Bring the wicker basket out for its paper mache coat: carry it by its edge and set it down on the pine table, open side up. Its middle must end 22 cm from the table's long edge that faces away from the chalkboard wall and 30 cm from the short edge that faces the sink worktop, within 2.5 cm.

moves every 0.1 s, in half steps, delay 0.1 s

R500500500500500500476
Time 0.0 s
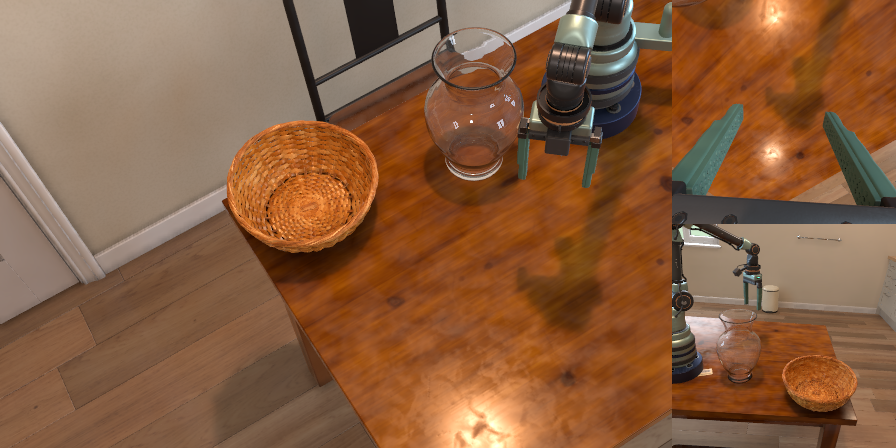C556 R547775441500600500597500474080

R489502502500496500500
R471504509497492501500
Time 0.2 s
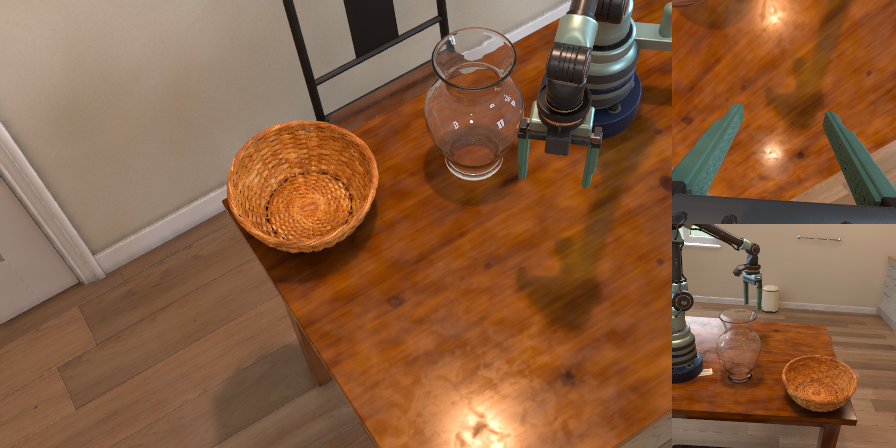C556 R546776441500600500597500475062

R444508514494486504500
R421512518492482505500
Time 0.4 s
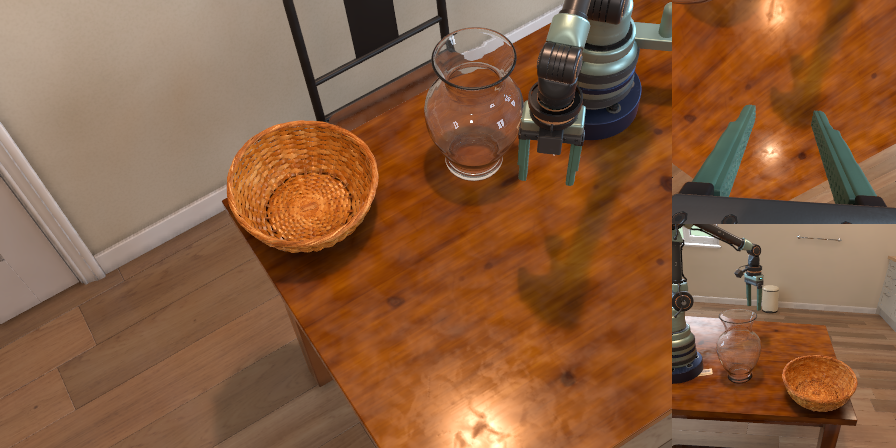C556 R543776442500600499598500478056

R403516521494478506500
R392516523493478508500
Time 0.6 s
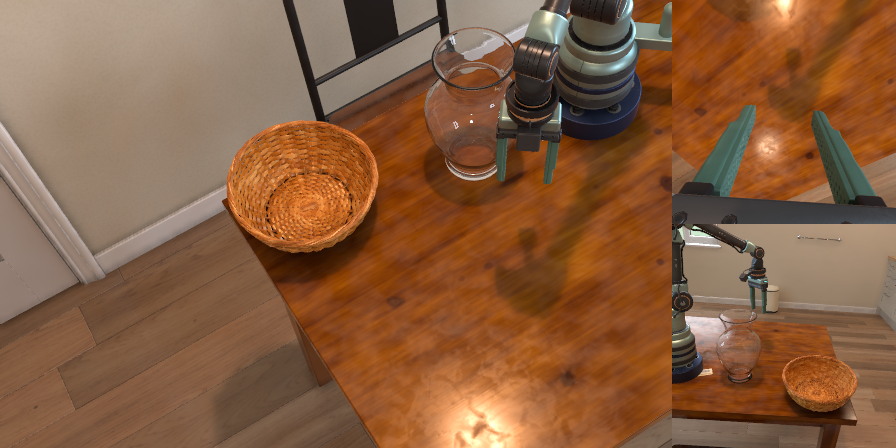C556 R534777444498600496599502485056

R386514523494478511500
R385512525494478511500
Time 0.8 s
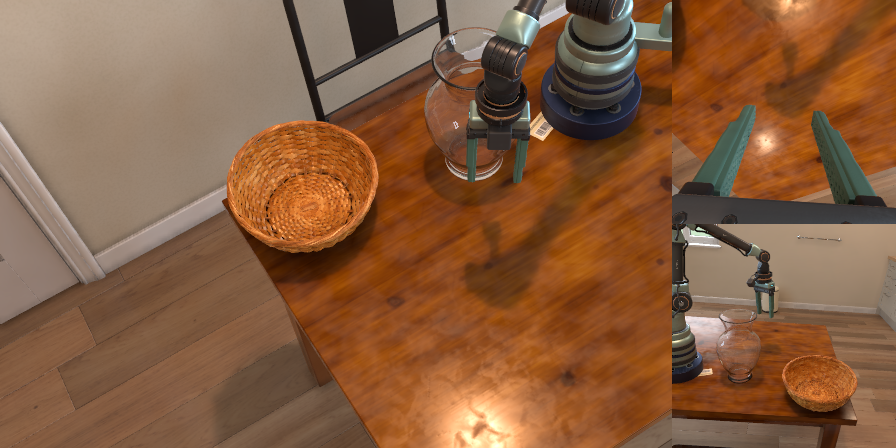C556 R523779446495600494600504493056

R385512531496480511500
R385512535498482512500
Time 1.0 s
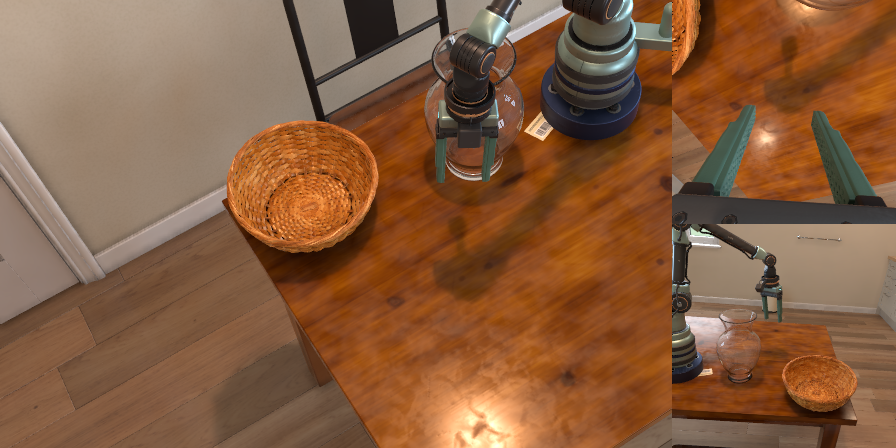C556 R511780449492599492600508500056

R387514542498480512500
R391512550500480513500
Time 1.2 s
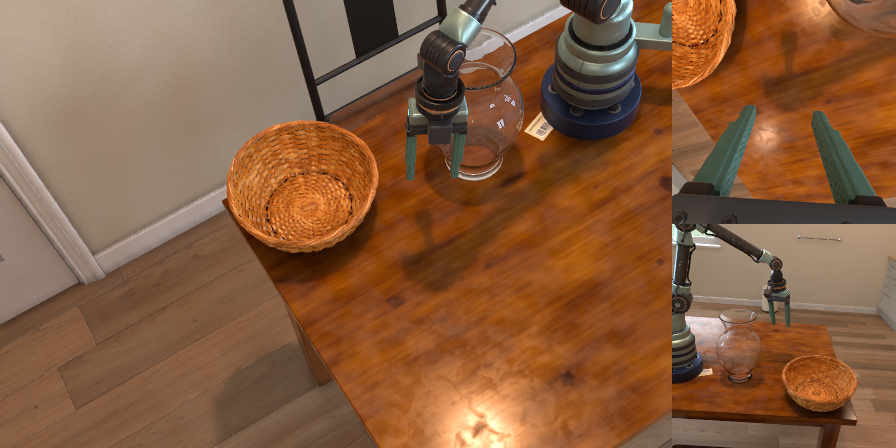C556 R497782453488599490599513509056

R395512560502480513500
R401512569503478516500
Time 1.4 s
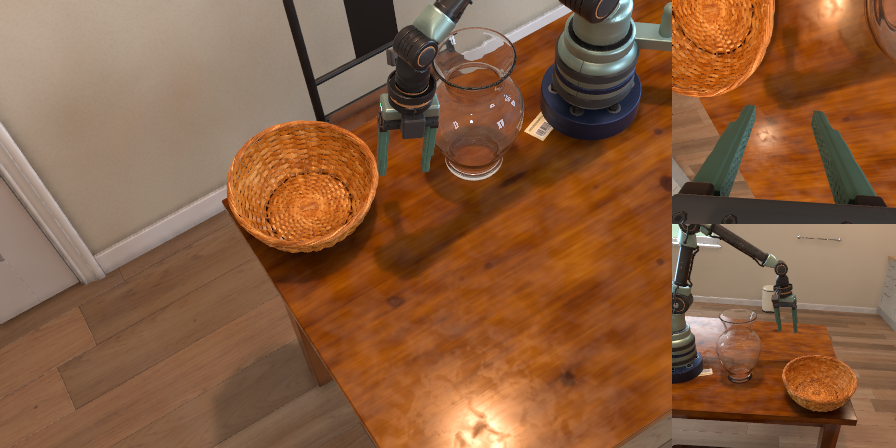C556 R489783458486598490598516514056

R413514581505476517500
R428514595507474517500
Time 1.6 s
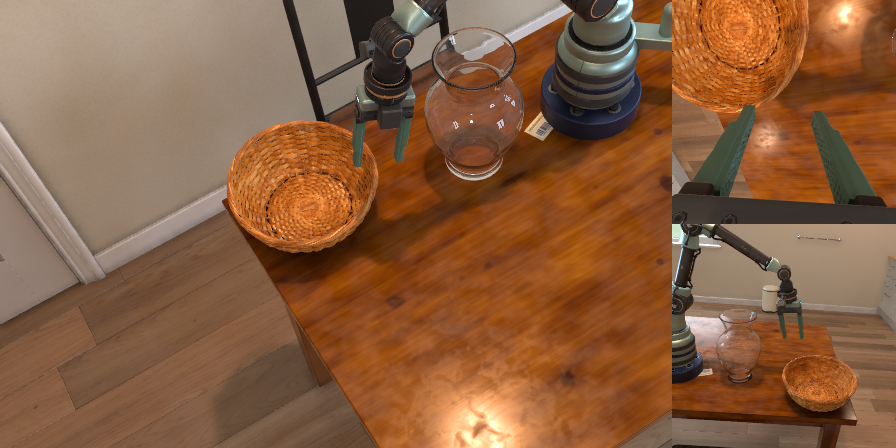C556 R477785467480598490594522525056

R449518605508470518500
R475522612512464519500
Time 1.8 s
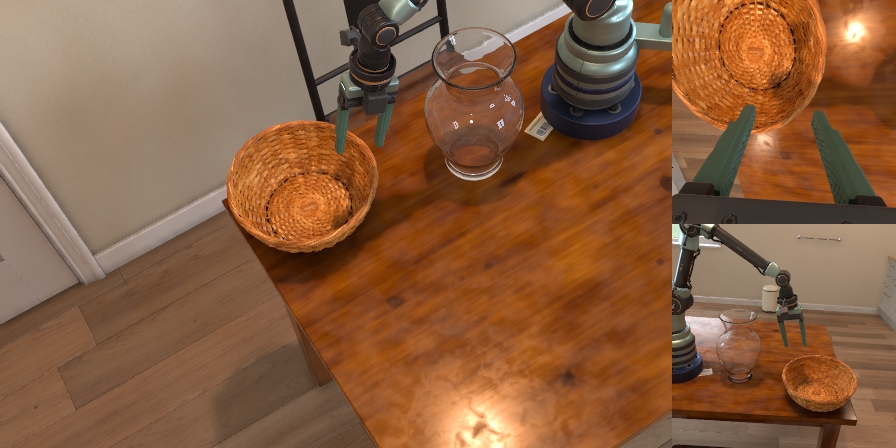C556 R472787477476596490590526535056

R497530603514458520500
R510540584519452519500
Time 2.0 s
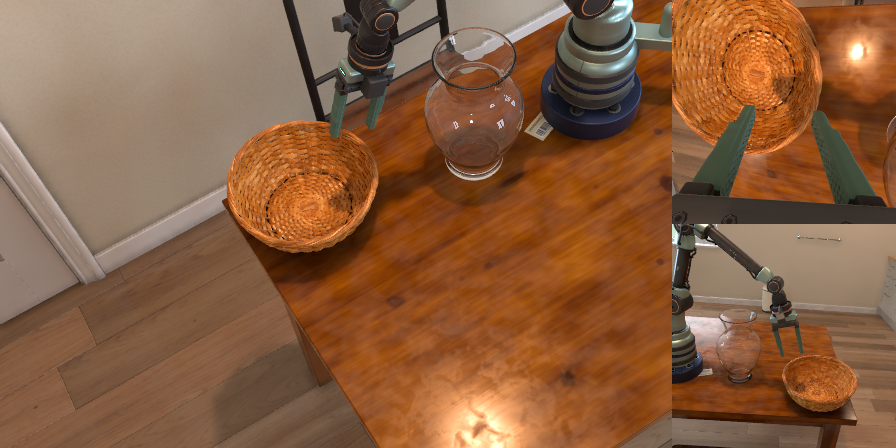C556 R472789485472595491584529545056

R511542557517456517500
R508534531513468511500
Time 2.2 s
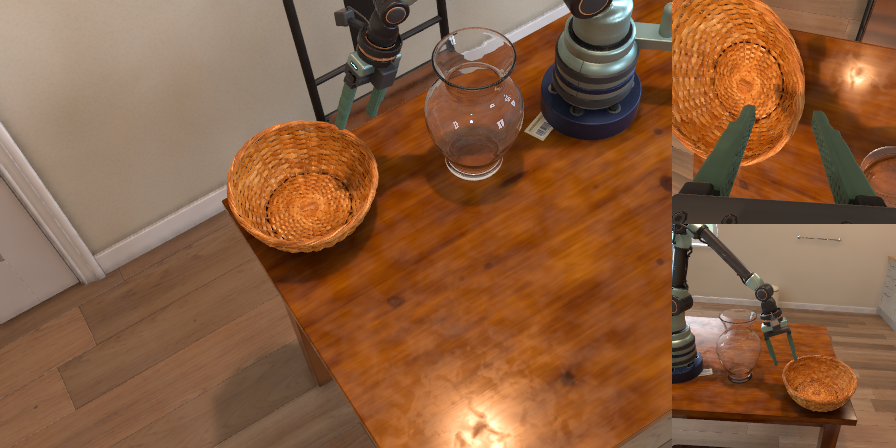C556 R473794494466594492570532564056

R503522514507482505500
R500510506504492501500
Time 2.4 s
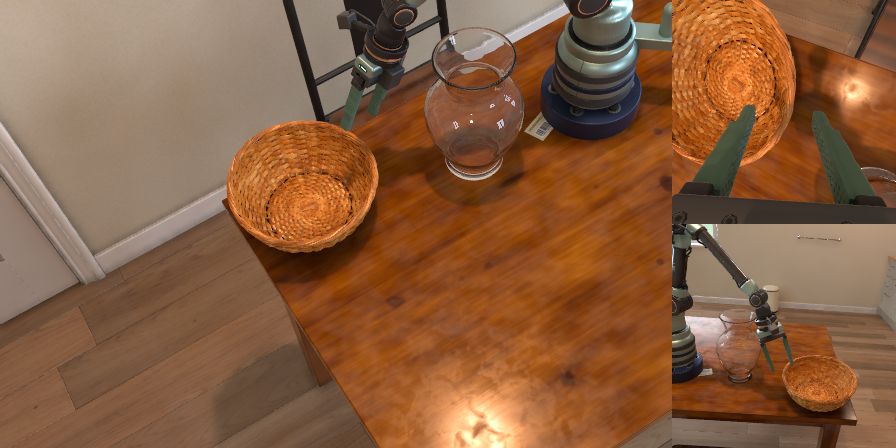C556 R474797495464593492565531570056

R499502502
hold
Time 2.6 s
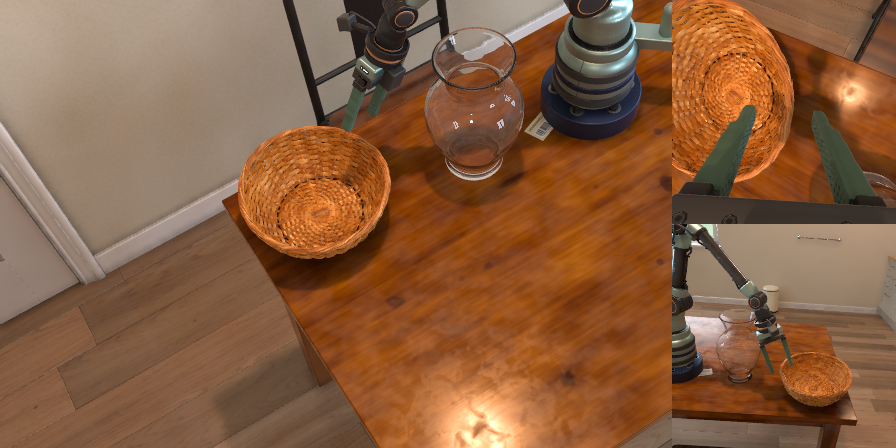C556 R474797495464593492564531571056

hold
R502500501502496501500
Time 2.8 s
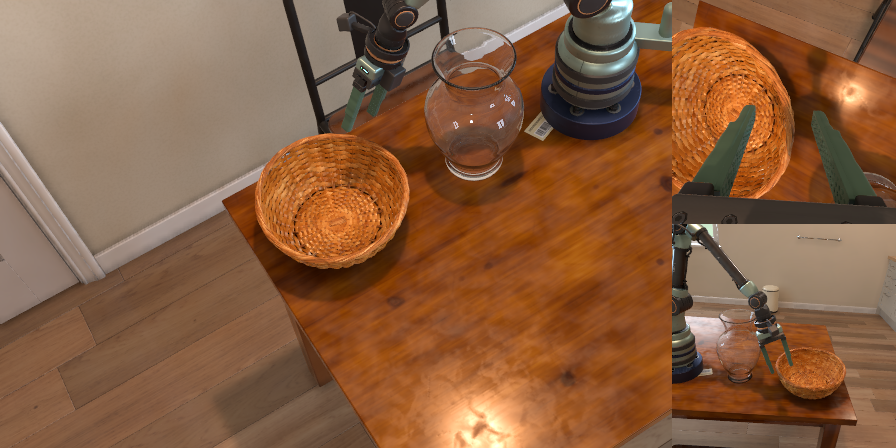C556 R474797495464593492564531571056

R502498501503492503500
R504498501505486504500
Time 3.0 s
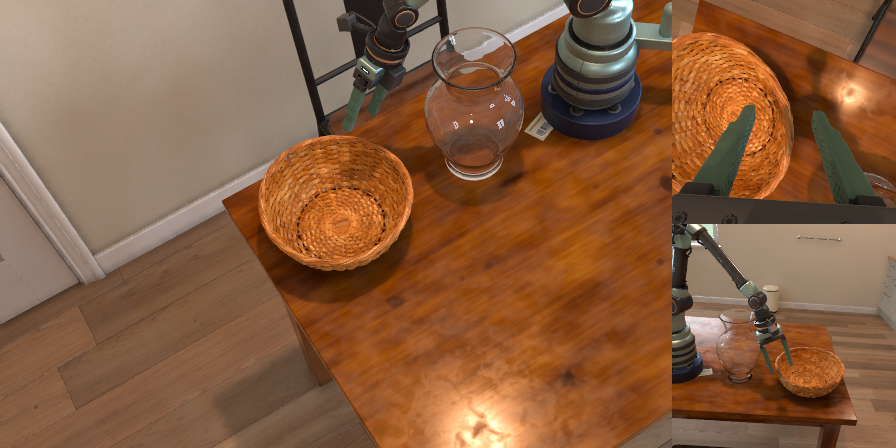C556 R474797495464593492562530572056

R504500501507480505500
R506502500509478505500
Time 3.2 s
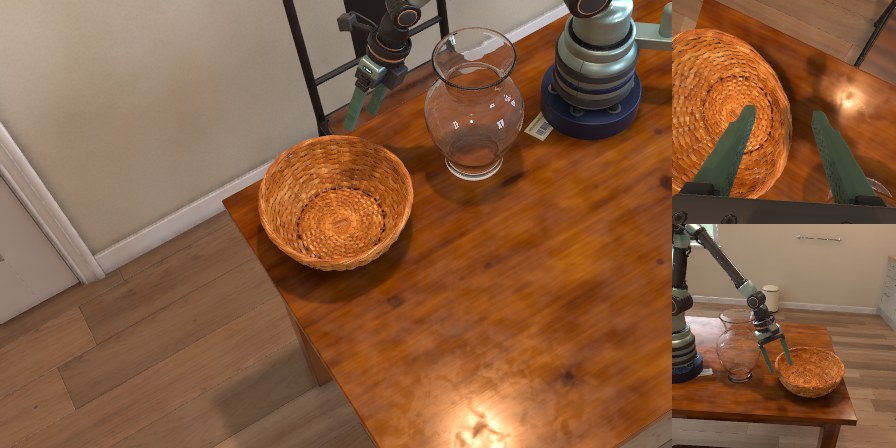C556 R474797495463593492557530576056

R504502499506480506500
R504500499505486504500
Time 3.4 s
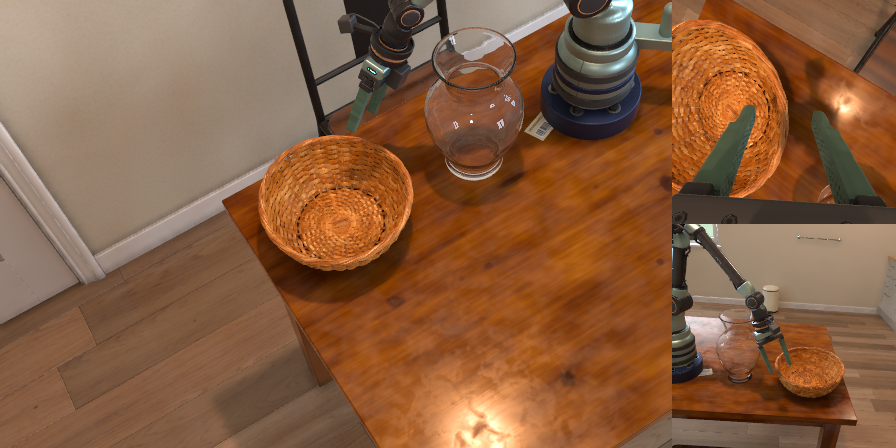C556 R475797495461592491549529582056

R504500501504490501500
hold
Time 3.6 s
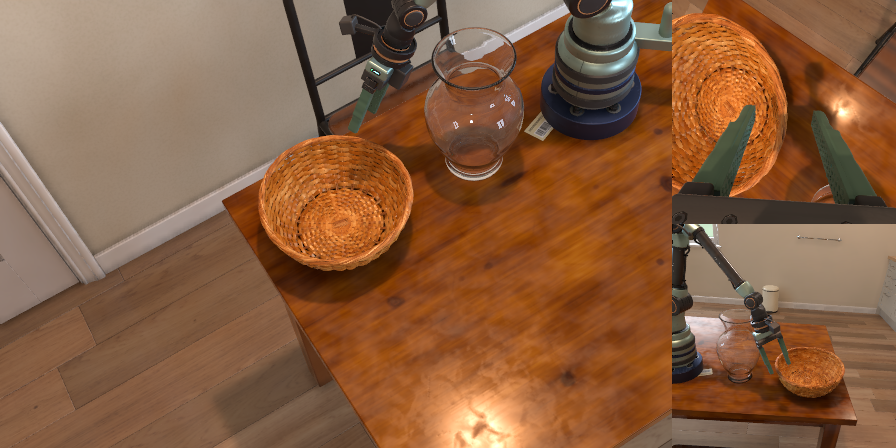C556 R475797495461592491546528584056

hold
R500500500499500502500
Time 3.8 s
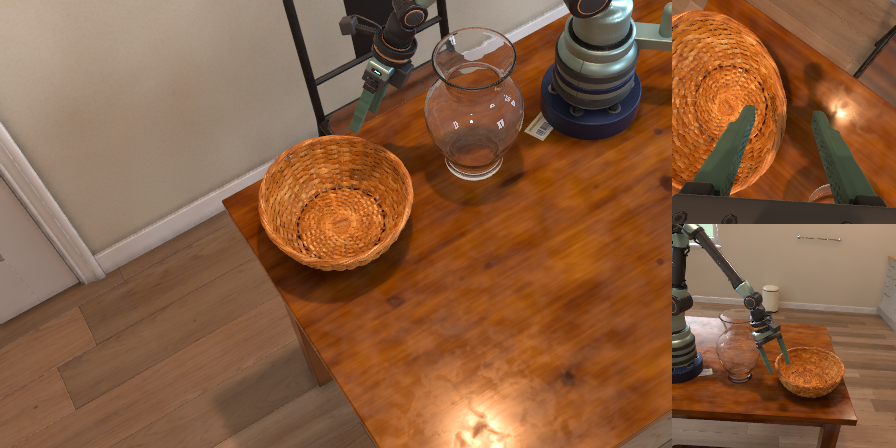C556 R476797496461592491545527585056

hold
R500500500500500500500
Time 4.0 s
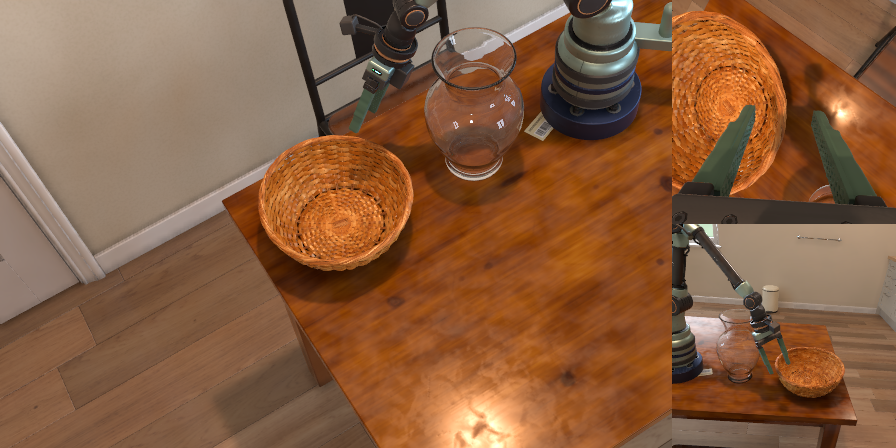C556 R476797496460591491545528585056

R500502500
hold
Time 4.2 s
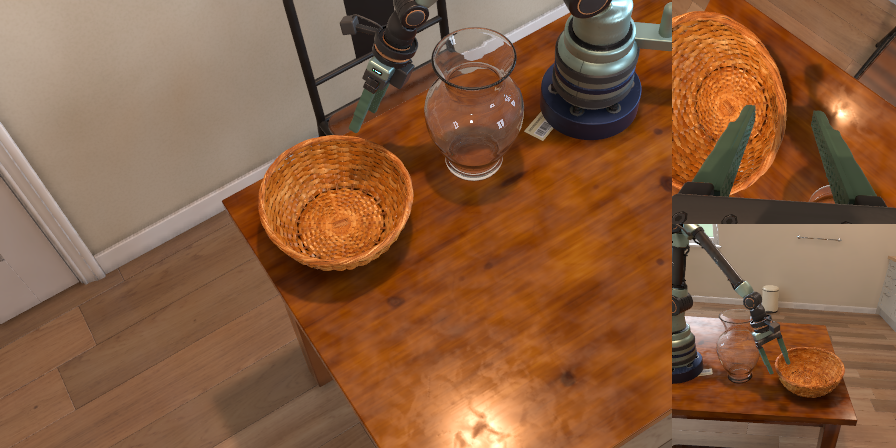C556 R476797496460591491545528585056

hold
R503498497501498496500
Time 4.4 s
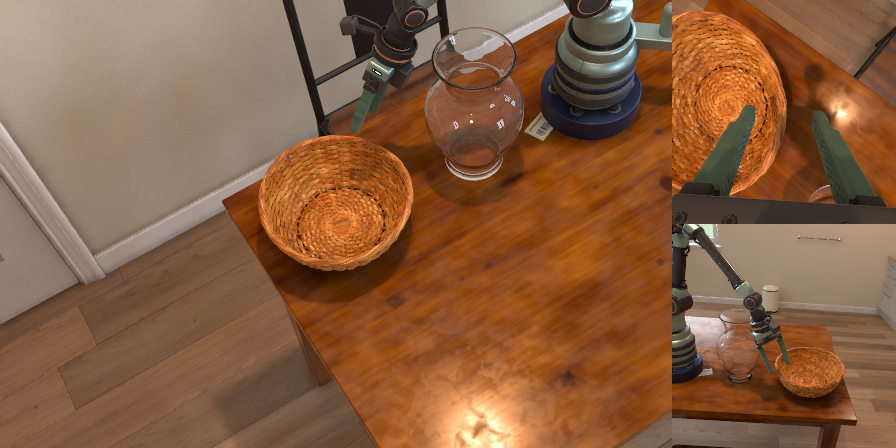C556 R476797496461591491545528585056

R507496492503496492500
R509496486503496491500
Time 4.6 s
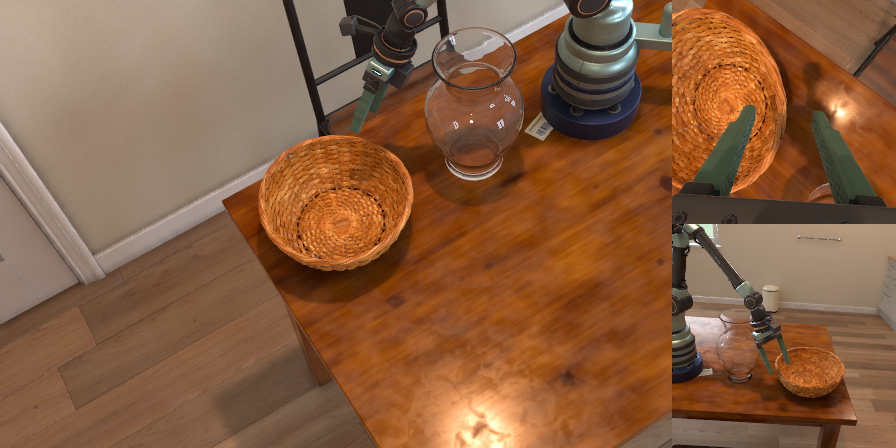C556 R476797495462592491545527585056

R511498487504496489500
R510500489503496491500
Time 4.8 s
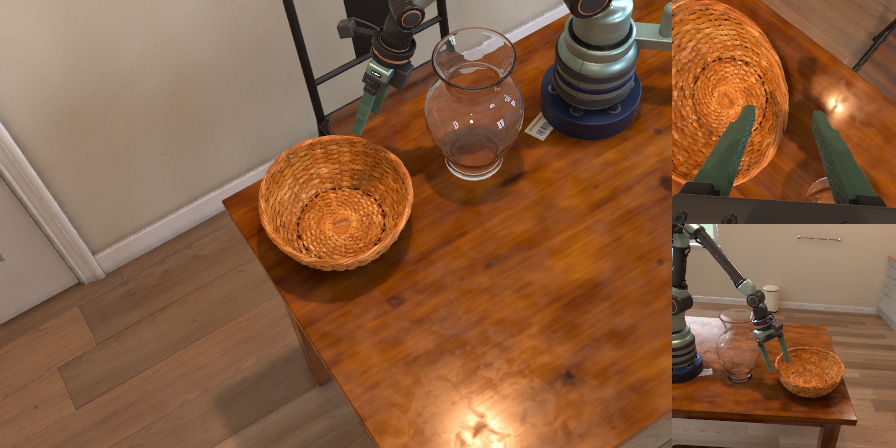C556 R477797494466594491544524586056

R508502490503496492500
hold
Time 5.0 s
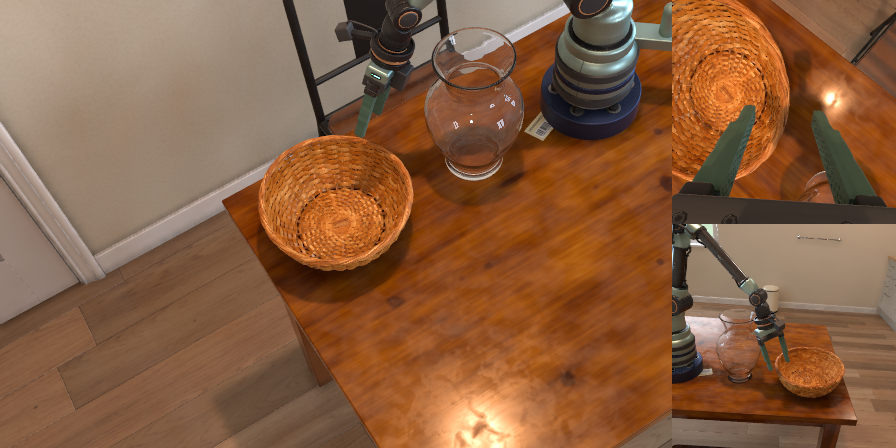C556 R478797493469595492544522587056

hold
hold
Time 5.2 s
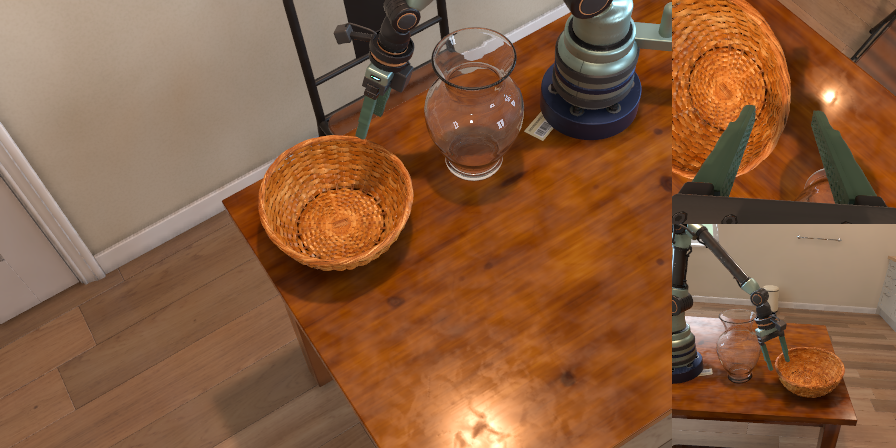C556 R478797492470595492543521588056

R497514497
R491530495
R486548493
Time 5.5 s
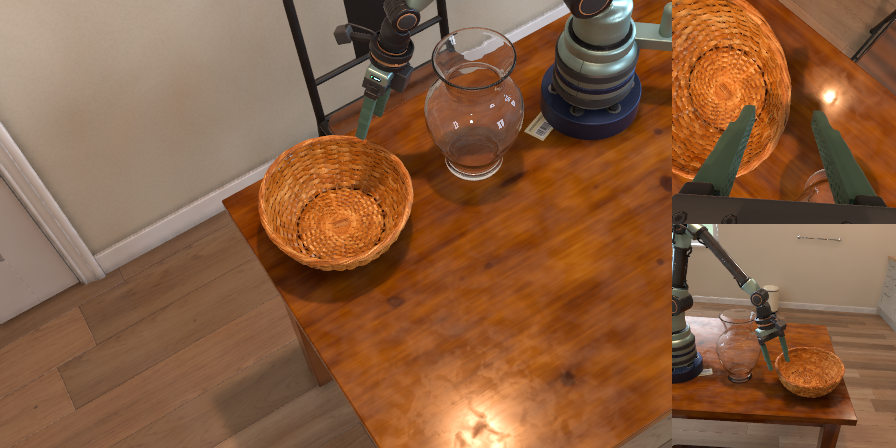C556 R478798492470595492543521588056

R484556492
R483554494
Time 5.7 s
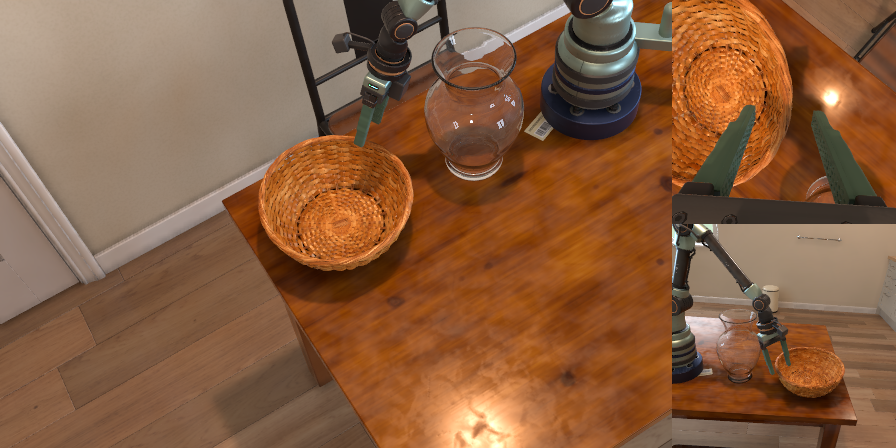C556 R476804491471595492543521588056

R484546496500500500488
R488538498
